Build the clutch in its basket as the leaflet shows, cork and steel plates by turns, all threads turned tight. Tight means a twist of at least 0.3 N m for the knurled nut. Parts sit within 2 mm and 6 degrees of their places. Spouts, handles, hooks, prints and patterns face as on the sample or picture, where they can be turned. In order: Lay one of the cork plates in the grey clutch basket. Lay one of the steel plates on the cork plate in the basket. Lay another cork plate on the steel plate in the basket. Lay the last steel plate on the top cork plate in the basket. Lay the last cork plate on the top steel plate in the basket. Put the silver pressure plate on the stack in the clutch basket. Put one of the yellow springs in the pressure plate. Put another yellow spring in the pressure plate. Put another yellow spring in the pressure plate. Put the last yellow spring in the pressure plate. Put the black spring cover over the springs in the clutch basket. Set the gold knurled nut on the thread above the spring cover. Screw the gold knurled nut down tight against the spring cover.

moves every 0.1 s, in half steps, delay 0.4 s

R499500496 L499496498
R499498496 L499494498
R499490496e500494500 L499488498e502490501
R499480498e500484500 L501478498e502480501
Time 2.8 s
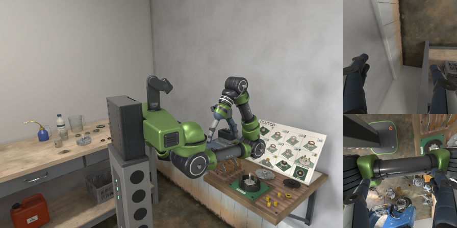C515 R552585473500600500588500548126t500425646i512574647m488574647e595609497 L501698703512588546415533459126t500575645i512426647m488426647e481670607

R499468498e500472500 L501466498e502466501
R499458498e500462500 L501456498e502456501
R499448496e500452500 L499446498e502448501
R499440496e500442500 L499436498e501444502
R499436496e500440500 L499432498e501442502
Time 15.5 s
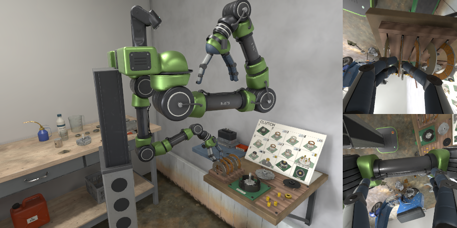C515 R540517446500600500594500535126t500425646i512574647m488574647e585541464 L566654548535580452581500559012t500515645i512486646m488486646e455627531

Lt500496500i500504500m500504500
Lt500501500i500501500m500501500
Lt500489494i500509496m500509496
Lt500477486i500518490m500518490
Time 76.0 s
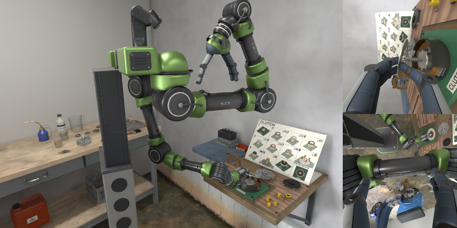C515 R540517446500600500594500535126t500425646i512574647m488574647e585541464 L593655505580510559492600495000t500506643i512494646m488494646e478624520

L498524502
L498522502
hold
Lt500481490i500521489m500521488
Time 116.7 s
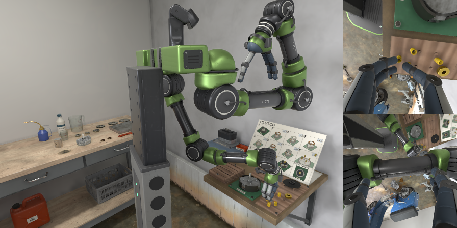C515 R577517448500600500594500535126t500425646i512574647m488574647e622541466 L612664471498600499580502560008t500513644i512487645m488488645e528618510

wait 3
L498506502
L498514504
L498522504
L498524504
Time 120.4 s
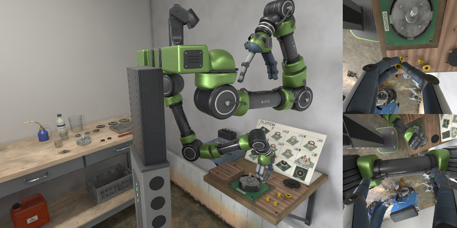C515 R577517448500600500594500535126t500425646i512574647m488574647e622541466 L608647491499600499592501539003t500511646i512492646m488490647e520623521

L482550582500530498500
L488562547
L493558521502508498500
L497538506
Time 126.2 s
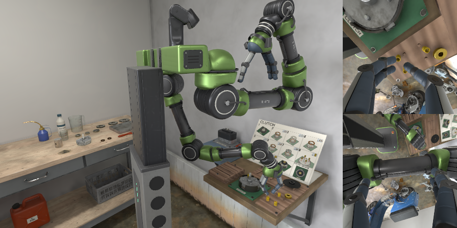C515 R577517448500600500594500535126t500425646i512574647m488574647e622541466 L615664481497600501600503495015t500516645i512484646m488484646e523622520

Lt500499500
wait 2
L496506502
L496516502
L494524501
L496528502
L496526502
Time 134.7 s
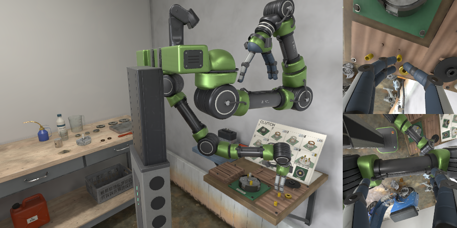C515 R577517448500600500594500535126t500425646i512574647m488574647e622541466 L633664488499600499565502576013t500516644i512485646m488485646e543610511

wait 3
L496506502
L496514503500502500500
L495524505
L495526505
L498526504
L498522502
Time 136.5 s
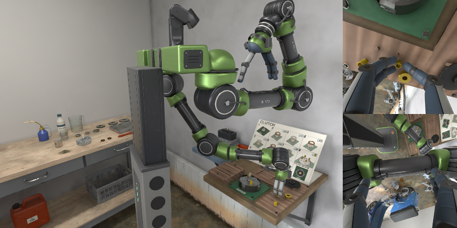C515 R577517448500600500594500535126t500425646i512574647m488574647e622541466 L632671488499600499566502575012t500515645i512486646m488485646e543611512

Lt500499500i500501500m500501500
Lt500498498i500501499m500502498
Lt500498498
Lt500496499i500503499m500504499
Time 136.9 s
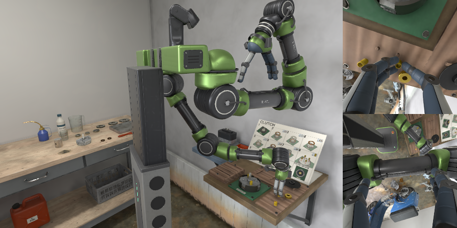C515 R577517448500600500594500535126t500425646i512574647m488574647e622541466 L632671488499600499566502575005t500511646i512490647m488490647e543611512

hold
hold
hold
hold
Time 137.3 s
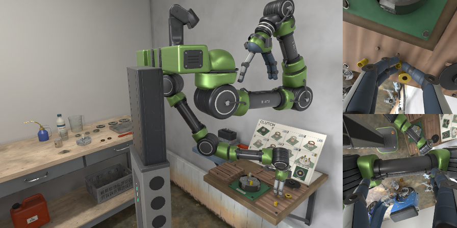C515 R577517448500600500594500535126t500425646i512574647m488574647e622541466 L632671488499600499566502575004t500511645i512490646m488490646e543611512

L498484500
L498464500
L498430502
L491402505
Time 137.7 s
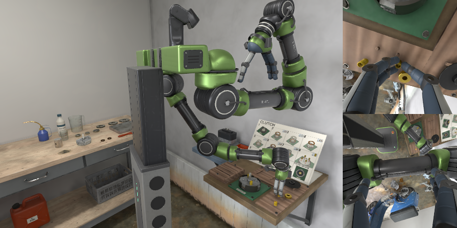C515 R577517448500600500594500535126t500425646i512574647m488574647e622541466 L632671488499600499566502575003t500511646i512491646m488490647e543611512

L472388517
L448394532500498500500
L419426551
L398458564502498500500
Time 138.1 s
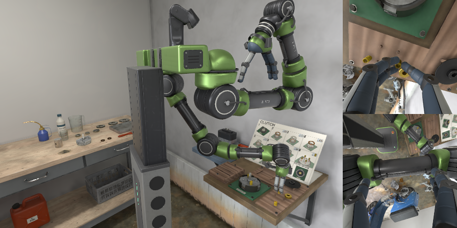C515 R577517448500600500594500535126t500425646i512574647m488574647e622541466 L632662488499600498566502575003t500511646i512491646m488490647e542611512

L382484572
L378496574502498500500
L378500576
L382506572502498500500
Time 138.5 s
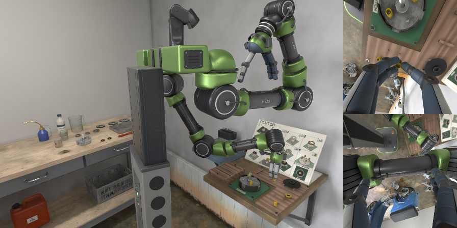C515 R577517448500600500594500535126t500425646i512574647m488574647e622541466 L622648495499600498565502576003t500511646i512491646m488490647e535616516

L404528559
L430552542
L461562523
L480556512
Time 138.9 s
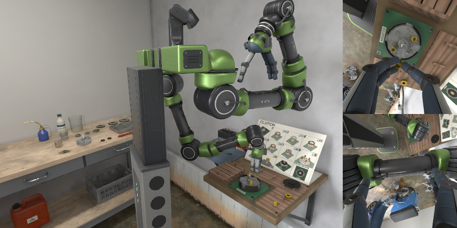C515 R577517448500600500594500535126t500425646i512574647m488574647e622541465 L602647507500600499565501576003t500511646i512491646m488490647e517624525

L494536503
hold
L498504500500500498500
L498500500
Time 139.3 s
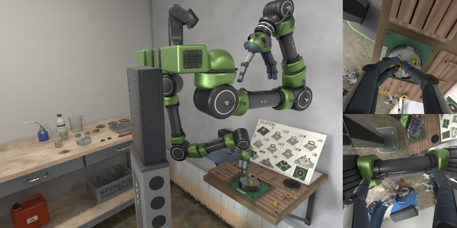C515 R576517448500600500594500535126t500425646i512574647m488574647e622541465 L594655512500600500564500576003t500511646i512491646m488490647e507626529

hold
hold
hold
hold
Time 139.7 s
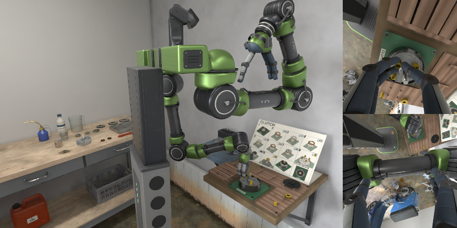C515 R577517448500600500594500535126t500425646i512574647m488574647e622541466 L593658513500600500564500576003t500511646i512491646m488490647e505626530

hold
L498502500
L498508500
L498512500
L498514500
L498514500
L498512500
L498508502
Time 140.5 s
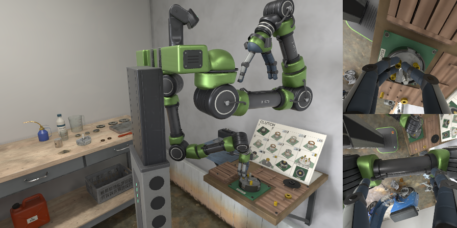C515 R577517448500600500594500535126t500425646i512574647m488574647e622541466 L594659513500600500564500576003t500511646i512491646m488490647e504626530

Lt500497499i500501500
Lt500499500m500501500
L496500500t500501500i500499500m500499500
Lt500502500i500498500m500498500
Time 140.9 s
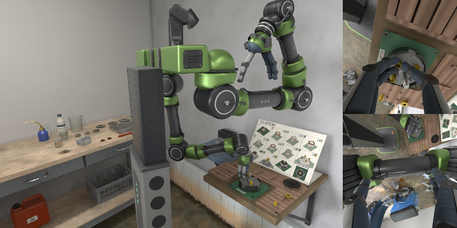C515 R577517448500600500594500535126t500425646i512574647m488574647e622541466 L594661513500600500564500576003t500511646i512491646m488490647e504626530

Lt500504500i500496500m500496500
Lt500505500i500495500m500495500
Lt500509500i500490500m500490500
Li500492500m500492499
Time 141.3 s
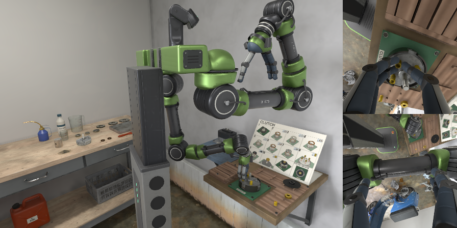C515 R577517448500600500594500535126t500425646i512574647m488574647e622541466 L594662513500600500564500576005t500512646i512490647m488489648e504627530

Lm500495499
hold
hold
hold
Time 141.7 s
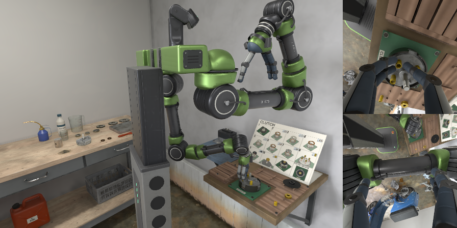C515 R577517448500600500594500535126t500425646i512574647m488574647e622541466 L593662513500600500564500576019t500519646i512483647m488482647e504627530

L498484500
L500466500
L505438493500498500500
L512420481500496500500
L530432449500492502500
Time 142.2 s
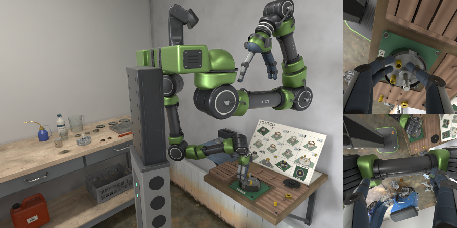C515 R577517448500600500594500535126t500425646i512574647m488574647e622541466 L593662513500600500564500576026t500522646i512479647m488479647e504627530

L550460421500486502500t500495499i500504500m500504500
L565484399500482502500i500505500m500505500
L570494390498480502500m500505500
L572496388498480502500t500497499i500502499m500502499
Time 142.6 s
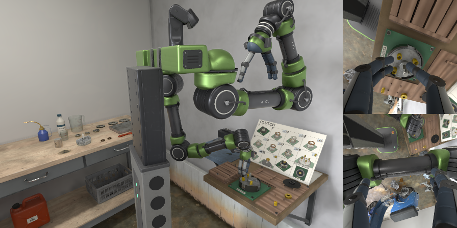C515 R577517448500600500594500535126t500425646i512574647m488574647e622541466 L595652511500600500564500577026t500522646i512479647m488479647e507626529

L570500388498480500500t500499500i500501500m500501500
L567510391498482500500t500498500i500502500m500502500
L563526399498484500500t500499500i500502500
L548550423498488500500t500501500i500501500m500499500
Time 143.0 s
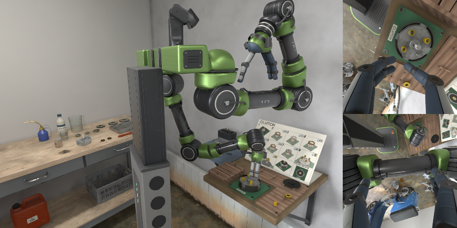C515 R577517448500600500594500535126t500425646i512574647m488574647e622541466 L607649493499600499554501584016t500517645i512484647m488484646e525620517

L533570448498490500500i500499500m500499500
L515572474i500499500
L505560491
L498536500
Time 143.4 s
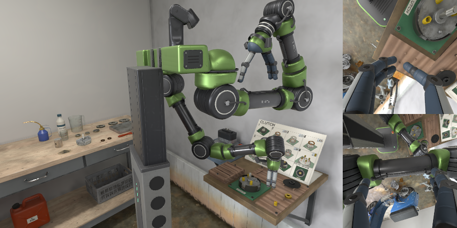C515 R577517447500600500594500535126t500425646i512574647m488574647e622541466 L618653476498600499546502589014t500516645i512485646m488485646e538611506

Lt500499500
hold
hold
hold
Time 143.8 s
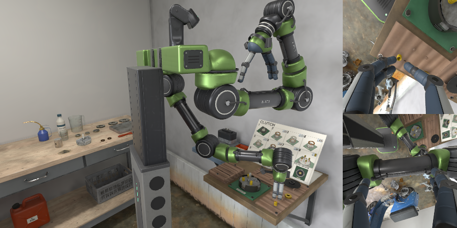C515 R577517448500600500594500535126t500425646i512574647m488574647e622541466 L620663472498600498544502590016t500517645i512485646m488484646e541609504

hold
hold
hold
hold
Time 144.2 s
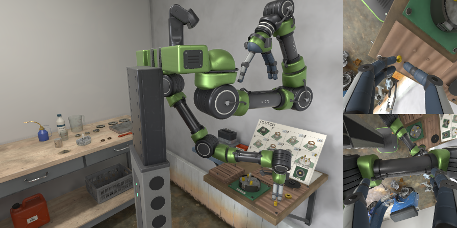C515 R577517448500600500594500535126t500425646i512574647m488574647e622541466 L620664472498600498544502590015t500516645i512485646m488484646e540610504

hold
L498506502
L498516502500500498500
L496524502
L496526502
L496524502
L498522502
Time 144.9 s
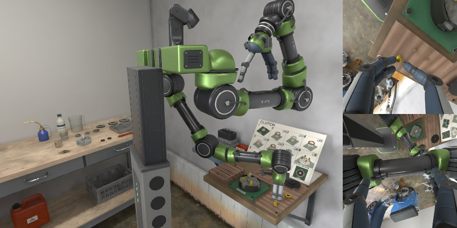C515 R577517448500600500594500535126t500425646i512574647m488574647e622541466 L620665472499600498544502590015t500516645i512485646m488484646e540610504

L498516502
hold
hold
Lt500497500i500504500m500504500
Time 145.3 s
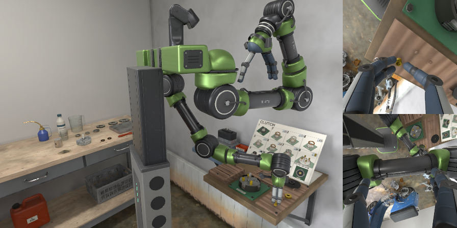C515 R577517448500600500594500535126t500425646i512574647m488574647e622541466 L620669472499600498544502590015t500516645i512485646m488484646e540610504

Lt500496500i500505500
Lm500504500
Lt500496500i500505500m500505500
Lt500496500i500505500
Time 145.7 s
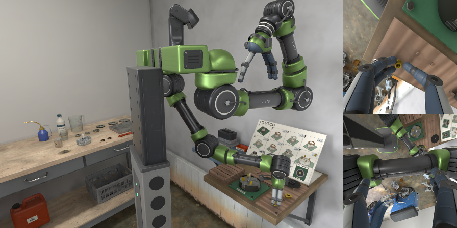C515 R577517448500600500594500535126t500425646i512574647m488574647e622541466 L620671472499600498544502590015t500516645i512485646m488484646e540610504

Lt500501500i500505500m500505500
Lt500499499i500501499m500501499
Lt500497499m500501499
hold
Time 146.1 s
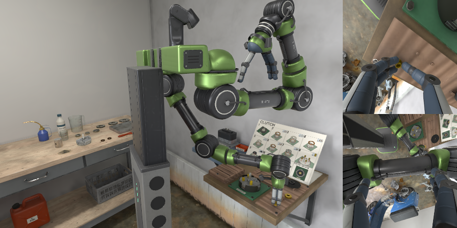C515 R577517448500600500594500535126t500425646i512574647m488574647e622541466 L620671472499600498544502590005t500512645i512490647m488489647e540610504

Lt500497499
Li500502499
hold
hold
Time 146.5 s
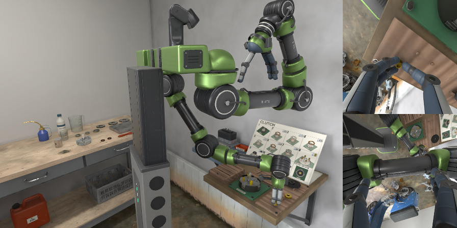C515 R577517448500600500594500535126t500425646i512574647m488574647e622541466 L620671472499600498544502590004t500512645i512490646m488490647e540610504

L496484502
L496466502
L498436502
L498410504
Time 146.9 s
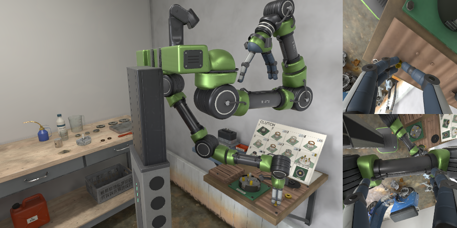C515 R577517448500600500594500535126t500425646i512574647m488574647e622541466 L620671472499600498544502590004t500511645i512490646m488489647e540610504

L494394519500498500500
L487394541500494500500
L477418572502488500500
L472448597502484500500
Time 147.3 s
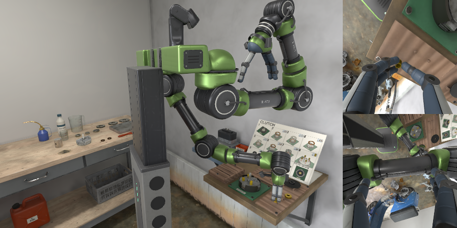C515 R577517448500600500594500535126t500425646i512574647m488574647e622541466 L620665472499600498544502590004t500511645i512490646m488489647e540610505

L468474617502482500500
L465490625502482500500
L465498627502480500500
L466506619502480500500
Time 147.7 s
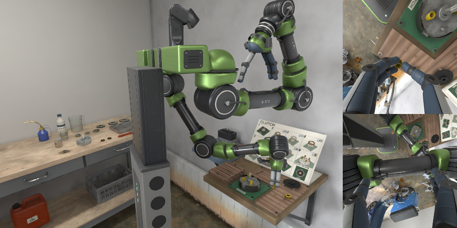C515 R577517447500600500594500535126t500425646i512574647m488574647e622541466 L617648482500600499539501592004t500511645i512490646m488489647e538613509

L473530593502484500500
L481554560
L488564529502496500500
L495554511
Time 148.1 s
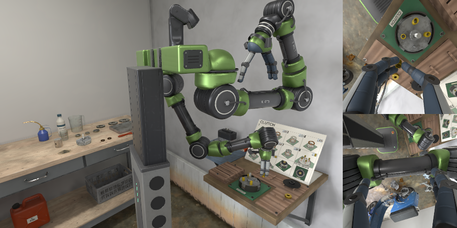C515 R577517448500600500594500535126t500425646i512574647m488574647e622541465 L612647502500600499529501596004t500511645i512490646m488489647e531618518

L498534504
hold
hold
hold
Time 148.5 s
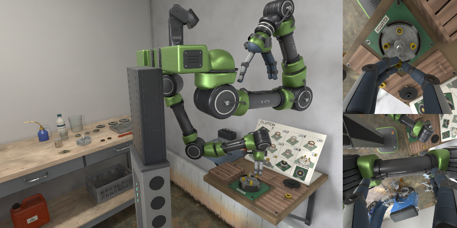C515 R577517448500600500594500535126t500425646i512574647m488574647e622541465 L610655510500600500525501597004t500511645i512490646m488489647e527620522

hold
hold
hold
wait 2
L498504500
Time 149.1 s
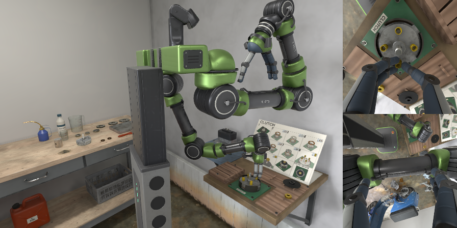C515 R577517448500600500594500535126t500425646i512574647m488574647e622541466 L610658510500600500525500597004t500511645i512490646m488489647e526621522

L498510500
L498514500
L496516500
L496516502
L496514502
hold
L498504502t500499500i500501500m500502499
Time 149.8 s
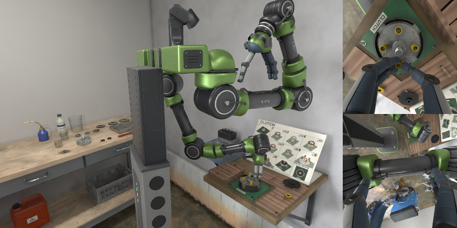C515 R577517448500600500594500535126t500425646i512574647m488574647e622541466 L610660510500600500525500597004t500511645i512490646m488489647e526621522

Lm500501500
Lt500501500i500499500m500499500
L498500500t500502500i500498500m500497500
Lt500503500i500496500m500496500
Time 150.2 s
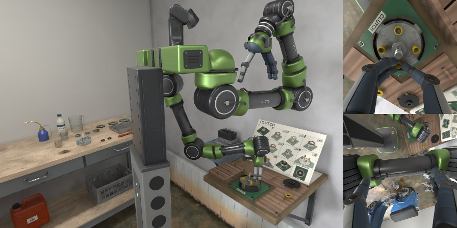C515 R577517448500600500594500535126t500425646i512574647m488574647e622541466 L610662510500600500525500597004t500511645i512490646m488489647e526621522

Lt500504500i500495500m500495500
Lt500508500i500491500m500492500
hold
Lt500505500
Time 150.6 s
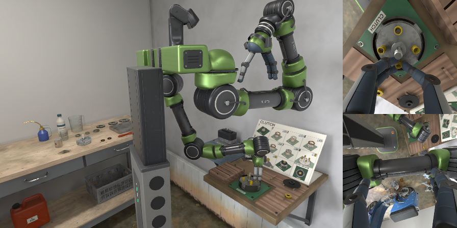C515 R577517448500600500594500535126t500425646i512574647m488574647e622541466 L610662510500600500525500597007t500513645i512489646m488488647e525621522

Li500497500
hold
hold
L498484500
